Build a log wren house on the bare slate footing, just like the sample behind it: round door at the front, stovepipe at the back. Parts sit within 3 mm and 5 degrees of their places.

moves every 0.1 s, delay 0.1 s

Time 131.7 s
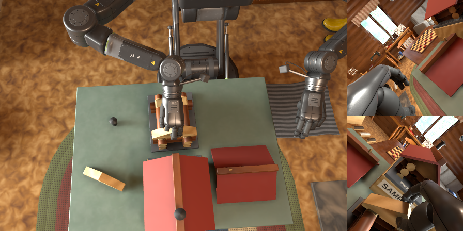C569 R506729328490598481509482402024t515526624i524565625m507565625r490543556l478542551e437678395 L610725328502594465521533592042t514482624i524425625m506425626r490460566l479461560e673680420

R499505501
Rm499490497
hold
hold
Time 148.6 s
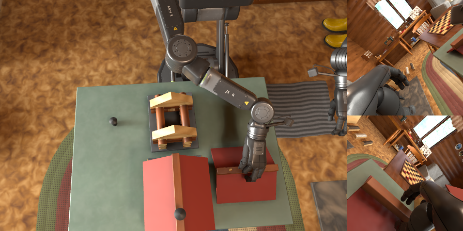C569 R568742297480595475505476403042t514518625i524575626m506576625r490541566l479539559e511690378 L640725330510594467500533594042t514482624i524425625m506425626r490460566l479461560e679679434

R499499501500500499500
hold
hold
Rt501503500i500497500m500497500
Rt501506500i500494500m500495500
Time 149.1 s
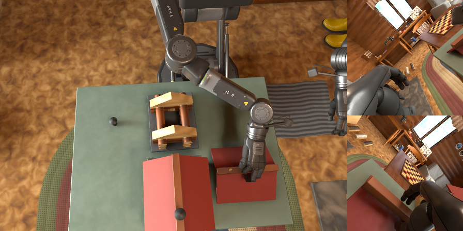C569 R568742297481595476505476403042t514518625i524575626m506576625r490541566l479539559e511691378 L640725330510594467500533594042t514482624i524425625m506425626r490460566l479461560e680679434

Rm500495500
Rt500505500i500494500m500495500
Rt500505500i500494500m500495500
Rt500505500i500494500m500495500
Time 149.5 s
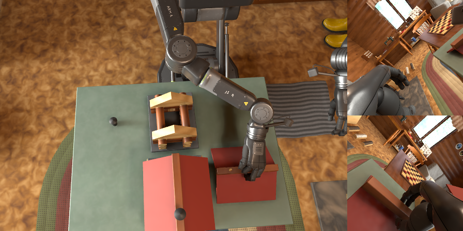C569 R568742297481595476505476403030t515524625i524568626m506569625r490541566l479539559e511691378 L640725330510594467500533594042t514482624i524425625m506425626r490460566l479461560e679679434

Rt500505500i500494500m500495500
Rt500505500i500494500m500495500
Rt500505500i500499500m500495500
Rt500506498i499496498m500497498
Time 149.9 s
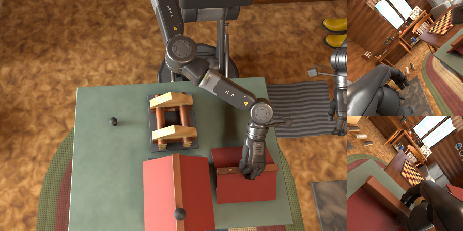C569 R568742296481595475505476403020t515529625i524563626m506564626r490541566l479539559e511691378 L640725330510594467500533594042t514482624i524425625m506425626r490460566l479461560e679679434

Rt501516494i498491496m500493496r500500498l500500498
Rt502526490i498486495m499488494r500500497
R499497501t503528489i498485495m499487494l501500497
R499487502r500500497
R500476505499499500500r500500497l501501498
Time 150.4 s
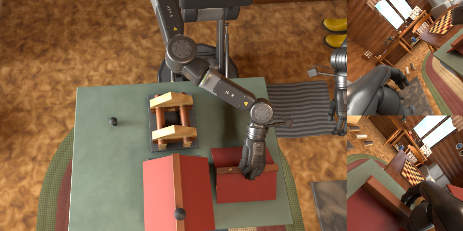C569 R568742297481595476505476403017t515530624i524562625m506563625r490541563l479539557e511691378 L640725330510594467500533594042t514482624i524425625m506425626r490460566l479461560e679679434

R500470519499494500500m499488495l500500498
R499469534500488500500r500500497l500500498
R497470545500483500500l500500498e456484493
R497471549500481500500e459483496
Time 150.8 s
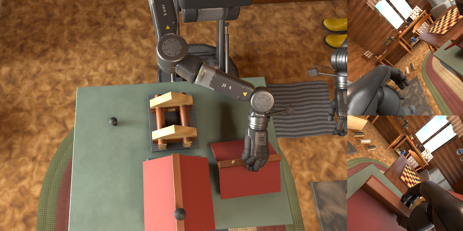C569 R569732304483595473514475404017t515530624i524561625m506562624r490540560l479539555e501686375 L640725330510594467500533594042t514482624i524425625m506425626r490460566l479461560e680679434

R498473551501481500500r500501498l500501498e463485499
R499472551501481500500e467486501
R498473551501481501500e471486502
R496473549501481501500m500489495r499501499l500501499e472486503
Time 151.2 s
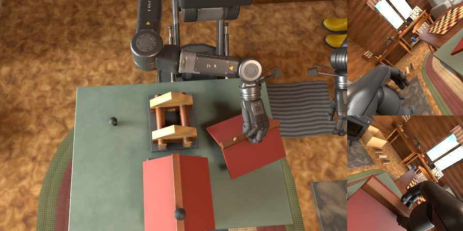C569 R569720324491595469539475411017t515530624i524561625m505562624r491541558l479540552e485680375 L640725330510594467500533594042t514482624i524425625m506425626r490460566l479461560e679679434

R492475545501480500500e470488505
R487476539501480500500e467490507
R480479530501481500500r500501499l500501499e463492510
R474482524501481500500e457493514
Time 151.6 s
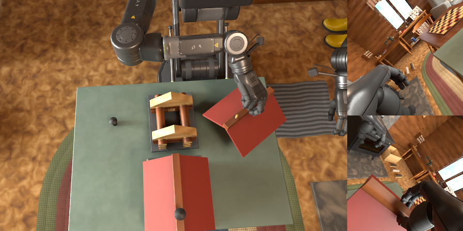C569 R566710343499595468562475426017t515530624i524561625m506562624r490542557l478541551e471675377 L640725330510594467500533594042t514482624i524425625m506425626r490460566l479461560e680679434

R467484516501480500500e452495519
R461486509501480500500e447496525
R455489501501480500500
R451490497500480500500
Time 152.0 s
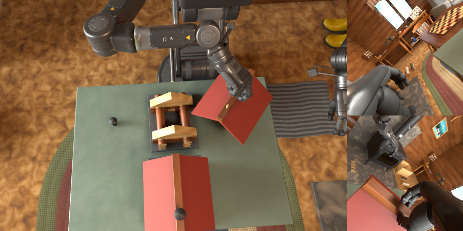C569 R554704350507595469581477446017t515530624i524561625m506562624r490543556l478542551e452673385 L640725330510594467500533594042t514482624i524425625m506425626r490460566l479461560e679679434

R449491494500480499500
R449491493501481499500
R447491492501481499500
R448492493500480500500
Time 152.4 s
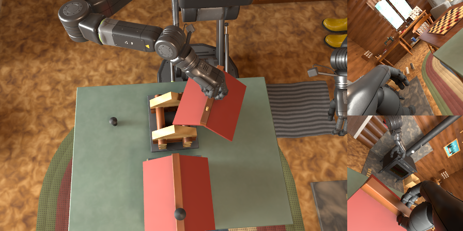C569 R534701348515595473593477471017t515530624i524561625m506562624r490543556l478542551e434674398 L640725330510594467500533594042t514482624i524425625m506425626r490460566l479461560e679679434

R448497493500480500500
R450505493500481499500
R459519494501485499500
R471530496501489500500e495512507
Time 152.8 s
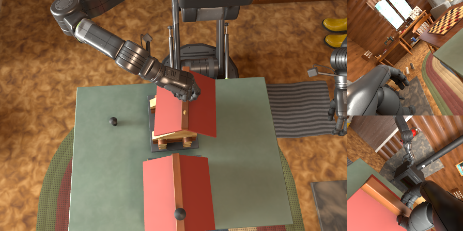C569 R512701346523595478597476498017t515530624i524561625m506562624r490543556l478542551e426680407 L640725330510594467500533594042t514482624i524425625m506425626r490460566l479461560e679679434

R484531498500494500500e497509505
R494524500
R499512501
hold
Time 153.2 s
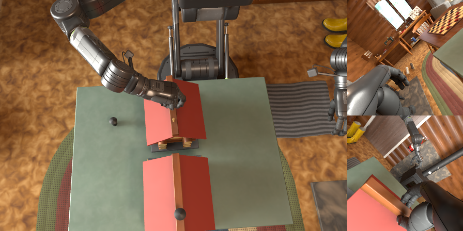C569 R505713344525595480597476508017t515530624i524561625m506562624r490543556l478542551e424684410 L640725330510594467500533594042t514482624i524425625m506425626r490460566l479461560e679679434

hold
hold
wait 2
R501498501
hold
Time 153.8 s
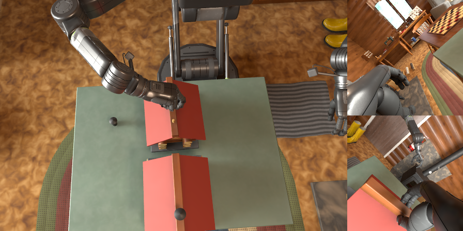C569 R505714344525595481597476508017t515530624i524561625m506562624r490543556l478542551e424685410 L640725330510594467500533594042t514482624i524425625m506425626r490460566l479461560e679679434

Rt504528489i497486495m500490496
hold
R500498502500499500500
R500499501500500501500
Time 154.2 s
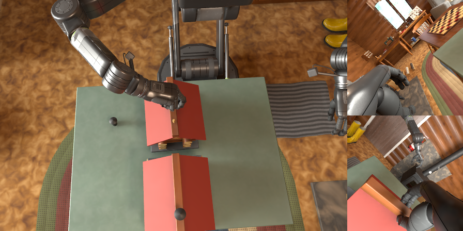C569 R505714344525595481597476507017t515530624i524561625m507562624r490543556l478542551e424685410 L640725330510594467500533594042t514482624i524425625m506425626r490460566l479461560e679679434

R501500501500501502500
R501501501501501504500
R501502501501500504500
R501503501500500503500
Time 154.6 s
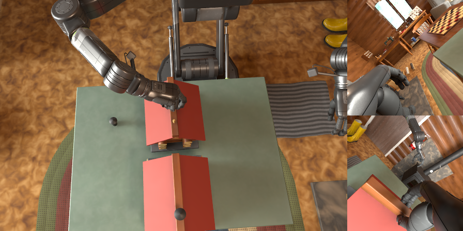C569 R505714344522596481598479507017t515530624i524561625m507563625r490543556l478542551e425684409 L640725330510594467500533594042t514482624i524425625m506425626r490460566l479461560e679679434

R500504501500500502500
R500504501
R500504501
R500504501
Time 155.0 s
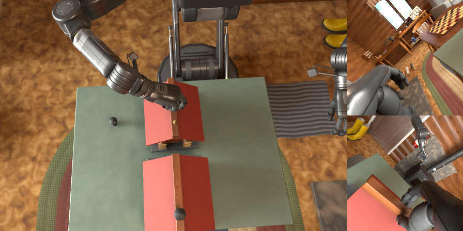C569 R505717344519596482598482507017t515530624i524561625m507563625r490543556l478542551e425684408 L640725330510594467500533594042t514482624i524425625m506425626r490460566l479461560e679679434

R499504501
R499504501
R499504501
R500504501
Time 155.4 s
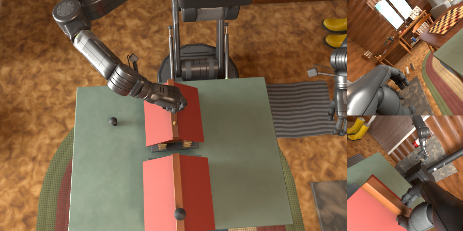C569 R505719344519596482598482507017t515530624i524561625m507563624r490543556l478542551e425685408 L640725330510594467500533594042t514482624i524425625m506425626r490460566l479461560e679679434

R500504501
R500504501
R500505501
R500504501
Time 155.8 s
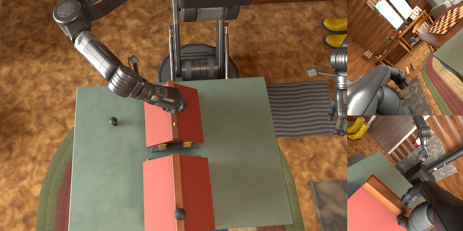C569 R505721344519596482598482507017t515530624i524561625m507563625r490543556l478542551e425686408 L640725330510594467500533594042t514482624i524425625m506425626r490460566l479461560e679679434

hold
hold
R499500502t502520493i499490497m499493497
Rt501506498i500497499m500498499
R500499501t500499500i500501500m500501500
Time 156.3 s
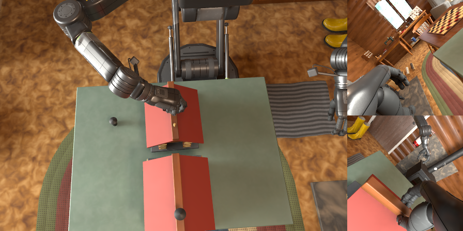C569 R505723344519596482598482507017t515530624i524561625m507563625r490543556l478542551e425687409 L640725330510594467500533594042t514482624i524425625m506425626r490460566l479461560e679679434

Rt500499500i499502500m500501500
R500499501t500499500i499502500m500502500
Rt500499500i500503500m500503500
Rt500495500i500506500m500506500r500499502l500499501
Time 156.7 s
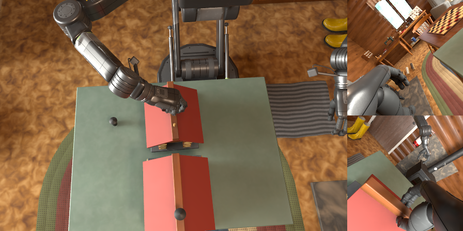C569 R505723344519596482598482507022t515527624i523564625m507565625r490543556l478542551e425687408 L640725330510594467500533594042t514482624i524425625m506425626r490460566l479461560e679679434

Rt500488499i500512500m500512500r500499504l500498504
Rt500487500i500513500m500513501l501497504
Rt500491500m500509501r500499506l501499505
Rt500497500
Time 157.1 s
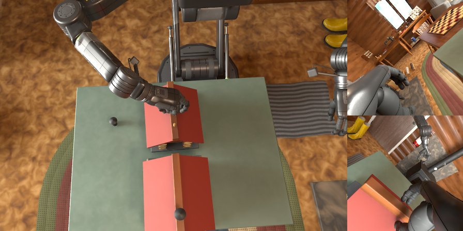C569 R505723344519596482598482507046t515516624i523576625m507577625r490541560l478539554e425687408 L640725330510594467500533594042t514482624i524425625m506425626r490460566l479461560e679679434

Ri500502500r500499505l500500503
Rr500500502
Rr500500502l500500502
R499496501
R499486501
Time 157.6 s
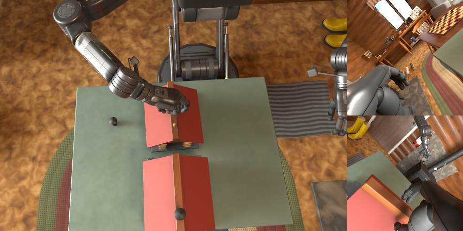C569 R505723344519596482598482507050t515514624i523579625m507579626r490540565l478539558e425687409 L640725330510594467500533594042t514482624i524425625m506425626r490460566l479461560e679679434

R495477502500502500500
R482478503501507500500l501499501
R467486504502513501500e483489524
R458495504502517501500e481491530
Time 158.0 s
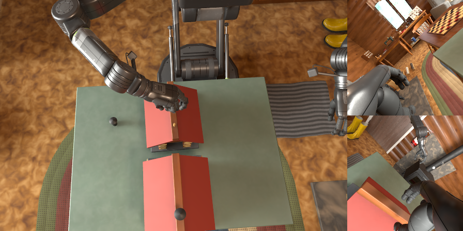C569 R502716345518597481598482502050t515514624i523579625m507579626r490541566l478539559e424684411 L640725330510594467500533594042t514482624i524425625m506425626r490460566l479461560e679679434

R454504503503519501500e481494534
R453512503503519501500
R454518502503519501500
R455524503503519501500
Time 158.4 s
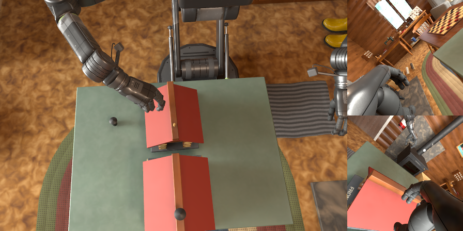C569 R483717346512598481596484476050t515514624i523579625m507579626r490540566l479539560e416682424 L640725330510594467500533594042t514482624i524425625m506425626r490460566l479461560e679679434

R455530503502519501500
R456534503502519502500
R459536503502517502500
R462536503502516501500
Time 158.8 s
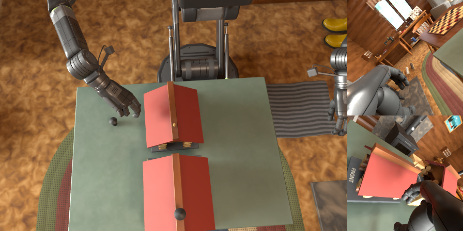C569 R464730347505598483585487450050t515514624i523579625m507579626r490540566l479539560e412681437 L640725330510594467500533594042t514482624i524425625m506425626r490460566l479461560e679679434

R466534503502514501500
R476527502501510501500
R486520501501506501500
R495510500
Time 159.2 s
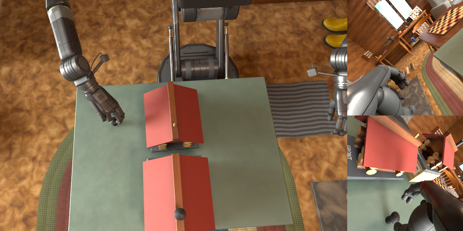C569 R450744348501599485574489434050t515514624i523579625m507579626r490540566l479539560e411681442 L640725330510594467500533594042t514482624i524425625m506425626r490460566l479461560e679679434

hold
hold
hold
hold
hold
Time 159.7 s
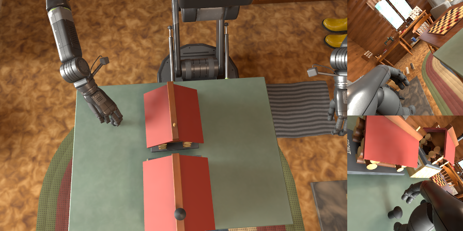C569 R448747348500599486572490432050t515514624i523579625m507579626r490540566l479539560e411682442 L640725330510594467500533594042t514482624i524425625m506425626r490460566l479461560e679679434

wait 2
R501506499
R501513498
R500518498
R500519498
